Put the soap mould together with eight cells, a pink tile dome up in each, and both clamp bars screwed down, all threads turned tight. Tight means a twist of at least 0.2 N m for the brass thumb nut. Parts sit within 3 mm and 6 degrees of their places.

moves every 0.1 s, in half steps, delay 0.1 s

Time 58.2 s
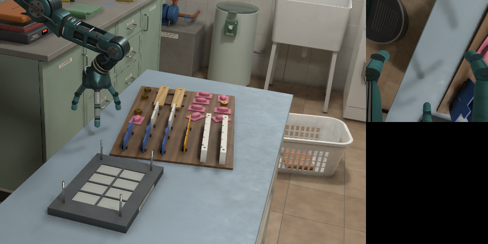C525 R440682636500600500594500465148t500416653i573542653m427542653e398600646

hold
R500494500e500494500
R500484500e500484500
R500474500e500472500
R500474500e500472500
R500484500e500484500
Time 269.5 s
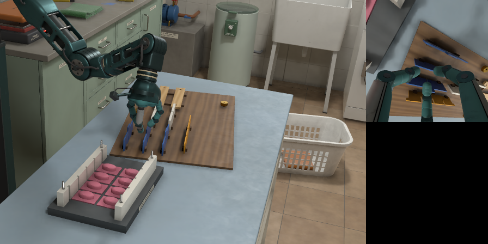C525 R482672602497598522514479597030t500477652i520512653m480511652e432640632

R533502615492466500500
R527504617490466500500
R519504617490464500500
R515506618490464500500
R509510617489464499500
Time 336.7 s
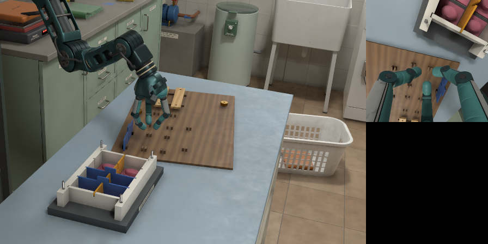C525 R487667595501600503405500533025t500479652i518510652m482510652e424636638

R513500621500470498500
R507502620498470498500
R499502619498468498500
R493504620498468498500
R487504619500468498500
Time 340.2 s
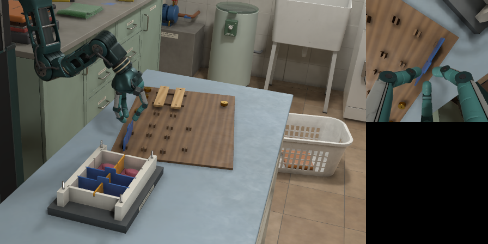C525 R468676615505600500401505511025t500479652i518510652m482510652e401650650

R497536497
R500522500
hold
hold
hold
Rt500504500i496498500m504498500
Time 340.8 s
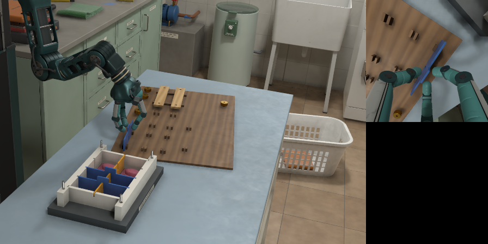C525 R468682614506600500401506510025t500479652i518510652m482510652e398651652

hold
Rt500504500i496497500m504498500
Rt500504500i495497500m504497500
Rt500504500m504498500
Rt500504500i495497500m504497500
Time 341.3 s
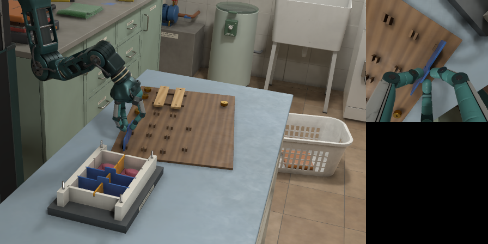C525 R468682614506600500401506510012t500485652i512507653m488507653e398651652

Rt500504501i495497500m505497500
Rt500504501i495497500
Rt500499500i499500500m505497500
Ri500500499m506497499
Rt500506497i494496496m505497497
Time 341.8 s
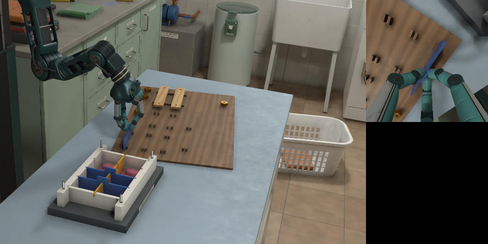C525 R468682614506600500401506510006t500486653i509505653m492504653e398651652

Rt500511496i490494494m508496494
Rt500512496i488493494m508495494
Rm509495494
R498494500
R500482500t500510495
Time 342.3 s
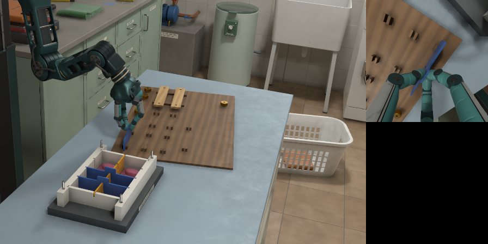C525 R468682614506600500401506510002t500488653i507504652m493504652e398651652

R500464500
R500446500
R500452500
R500474500
R500494500500500502500
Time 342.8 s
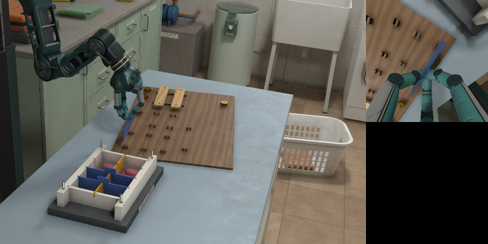C525 R467672614506600499401506510002t500488653i507504652m493504652e401650650

hold
hold
B500500504
B500500515
B500500533
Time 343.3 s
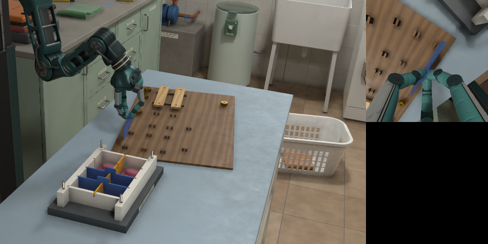C525 R468672615505600500401505510002t500488653i507504652m493504652e401650649

R502500501 B500500550
R503500504 B500500562
B500500569
B500500571
B500500568
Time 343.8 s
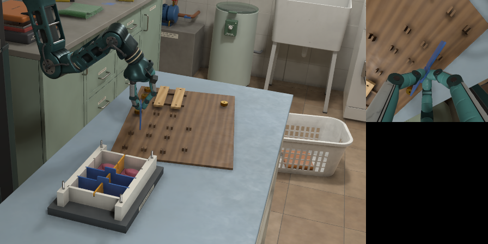C525 R477672639505600501401505487002t500488653i507504652m493504652e405650658

B500500560
B500500548
B500500531
B500500513
R499498496
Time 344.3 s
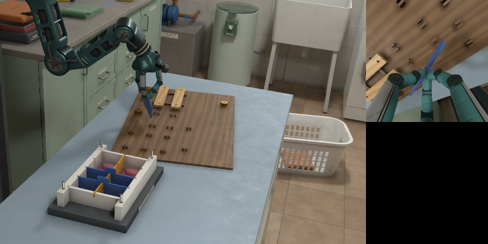C525 R480672656505600501404505473002t500488653i507504652m493504652e406650664

hold
hold
hold
hold
R501474496498494486500t500511494i488493492m511494493
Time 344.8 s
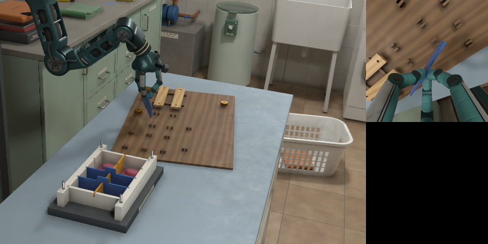C525 R480672656505600501404505473002t500488653i507504652m493504652e406650664

R501448490492486471500t500514492i485491489m515492490
R501436478483470459500t500515492i484491489
R505440466476454454500
R510452459468446455500
R510466457461444458500
